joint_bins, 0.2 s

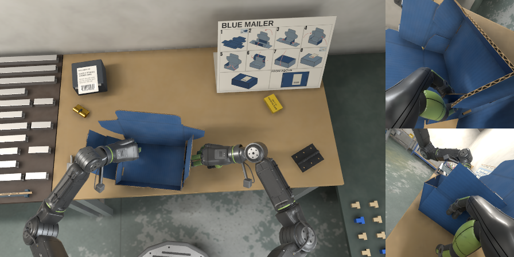R joints 58 38 -55 80 120 -69 -69, 499 -85 51, -2 44 -90, -5 89 44, 63, tips 15 8 125, 24 86 125, 6 86 125, -10 40 66, -21 39 60. L joints 42 40 -32 104 67 -72 -51, 536 175 43, 45 7 -89, -16 99 0, 0, tips 16 -35 125, 22 -50 125, 6 -47 122, -10 -43 56, -22 -42 51. Torso joints 298. Base. Camera 176 -85 1290, 35 3 -94, 8 -100 0

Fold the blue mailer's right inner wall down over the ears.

128 128 128 128 128 128 128 166 128 128 128 128 128 128 128 127 128 128 128 128 128 128 128 126 128 128 128 127 130 127 0 128 128 128 128 128 128 128 128 128 128 128 128 128 128 128 128 128 128 128
